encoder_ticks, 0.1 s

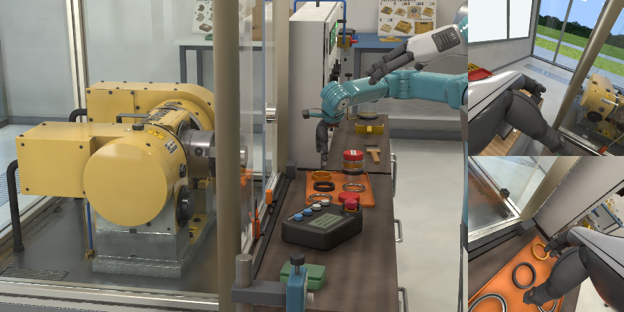R joints 89 67 -82 109 -125 110 -57, 476 -442 129, 2 1 -100, 7 -100 -1, 79, tips 15 0 125, 21 94 125, 4 94 125. L joints 114 80 -37 117 97 -94 95, 401 333 519, 44 -67 -60, -82 -57 4, 96, tips 15 12 123, 21 -106 124, 4 -106 125. Torso joints 255. Base. Camera 628 1638 750, 5 -96 -29, -100 -5 -1
3063,2810,1113,3293,623,3302,1401,79,15,0,125,21,94,125,4,94,125,3344,2962,1630,3375,3150,974,3127,96,15,12,123,21,-106,124,4,-106,125,255,0,0,2048

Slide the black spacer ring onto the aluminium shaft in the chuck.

3005,2809,1085,3254,584,3238,1415,79,15,0,125,21,94,125,4,94,125,3343,2963,1630,3376,3151,974,3127,96,15,12,123,21,-106,124,4,-106,125,255,0,0,2048
